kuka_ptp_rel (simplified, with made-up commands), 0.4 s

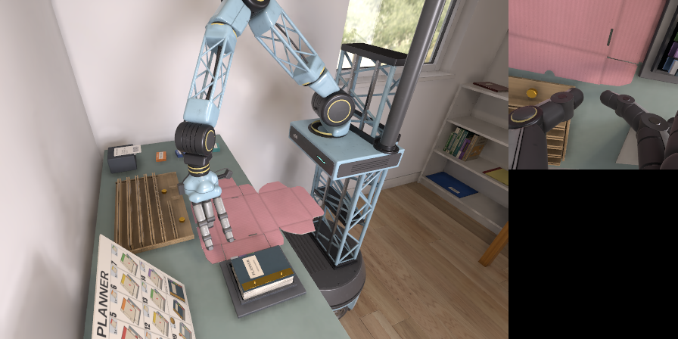R joints 12 41 42 111 -38 42 -47, 631 222 109, -1 3 -100, -16 99 3, 22, tips 0 -26 175, 30 122 159, 0 20 177, -30 118 163. Torso joints 504. Base. Camera 728 865 717, -31 -78 -55, -94 35 3

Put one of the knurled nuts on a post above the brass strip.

PTP_REL {A1 3.55, A2 0.76, A3 0.45, A4 -0.96, A5 -0.19, A6 0.74, A7 -4.84}
GRIP(25.9)
SET_index({index_x 0.0, index_y -0.2, index_z 0.3})
SET_ring({ring_x 0.0, ring_y 3.4, ring_z -2.7})
